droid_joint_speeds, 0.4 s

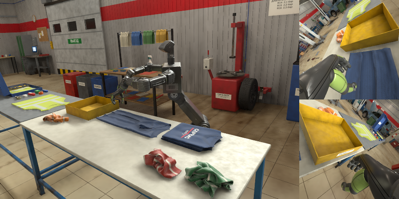R joints 88 44 -91 104 54 -71 68, 551 -169 145, 1 1 -100, 100 -2 1, 49, tips 15 15 124, 21 79 125, 4 79 125, -12 78 121, -28 80 109. L joints 91 61 -94 119 57 -68 63, 489 232 156, 0 -1 -100, -100 3 0, 49, tips 15 -15 124, 21 -79 125, 4 -79 125, -12 -78 122, -27 -80 110. Torso joints 404. Base. Camera -47 2042 729, 13 -95 -29, -99 -12 -6

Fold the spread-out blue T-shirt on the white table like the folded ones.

[-0.05, -0.40, -0.02, -0.03, -0.14, -0.22, 0.44, 0.56, 0.000, -0.005, 0.000, 0.000, -0.003, 0.000, 0.000, -0.004, 0.000, 0.000, 0.000, 0.000, 0.000, 0.000, 0.000, -0.09, -0.12, 0.01, -0.45, 0.22, 0.37, -0.54, 0.55, 0.000, 0.008, 0.000, 0.000, 0.003, 0.000, 0.000, 0.004, 0.000, 0.000, 0.000, 0.000, 0.000, 0.000, 0.000, 0.004, 0.000, 0.000, 0.000]
